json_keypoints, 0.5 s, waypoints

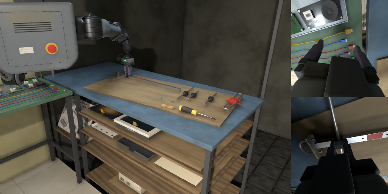R 559 -587 49, 0 0 -100, -88 -47 0, 25. L 569 12 92, 0 0 -100, 0 -100 0, 94. Base. Camera -1134 -53 568, 86 -35 -38, -37 -93 0
{"right": {"points": [559.2, -587.1, 169.3, 578.5, -576.8, 49.2, 538.9, -597.8, 49.4]}, "left": {"points": [568.6, 12.4, 211.6, 568.6, -44.6, 91.6, 568.6, 69.4, 91.6]}, "base": [0.0, 0.0, 0.000]}

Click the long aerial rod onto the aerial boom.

{"right": {"points": [558.9, -586.8, 166.3, 587.4, -571.8, 46.2, 529.7, -602.5, 46.4]}, "left": {"points": [568.5, 12.6, 211.5, 568.5, -44.4, 91.5, 568.5, 69.6, 91.5]}, "base": [0.0, -0.1, 0.000]}
